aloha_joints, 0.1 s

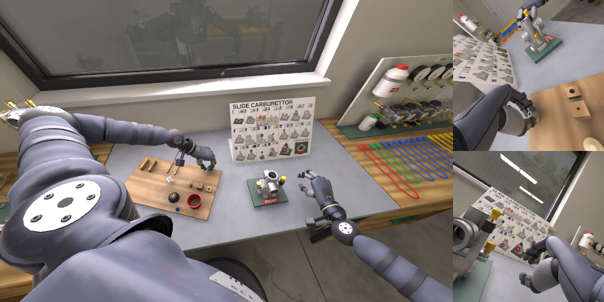R joints 47 43 -86 99 -61 -25 129, 566 -48 73, 50 51 -70, 63 34 70, 23, tips 15 28 124, 24 66 125, 6 66 126, -10 40 66, -21 39 60. L joints 78 82 -113 108 103 -25 -40, 425 348 38, 0 0 -100, -66 75 0, 6, tips 15 -37 124, 24 -59 125, 7 -57 126, -10 -40 62, -21 -39 57. Torso joints 722. Base. Head 32 48. Camera 117 42 631, 56 36 -74, 54 -84 0
[1.369, 1.430, -1.973, 1.879, 1.806, -0.436, -0.700, 0.06, 0.015, -0.037, 0.124, 0.024, -0.059, 0.125, 0.007, -0.057, 0.126, -0.010, -0.040, 0.062, -0.021, -0.039, 0.057, 0.814, 0.757, -1.494, 1.722, -1.063, -0.429, 2.252, 0.24, 0.015, 0.028, 0.124, 0.024, 0.066, 0.125, 0.006, 0.066, 0.126, -0.010, 0.040, 0.066, -0.021, 0.039, 0.060, 0.722, 0.000, 0.000, 0.000, 0.566, 0.838]

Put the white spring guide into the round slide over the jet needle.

[1.369, 1.430, -1.973, 1.879, 1.806, -0.436, -0.700, 0.00, 0.015, -0.041, 0.123, 0.024, -0.057, 0.125, 0.006, -0.055, 0.125, -0.010, -0.041, 0.061, -0.020, -0.040, 0.056, 0.814, 0.757, -1.494, 1.722, -1.063, -0.429, 2.252, 0.24, 0.014, 0.028, 0.124, 0.023, 0.066, 0.125, 0.005, 0.066, 0.126, -0.010, 0.040, 0.066, -0.022, 0.039, 0.060, 0.722, 0.000, 0.000, 0.000, 0.565, 0.838]
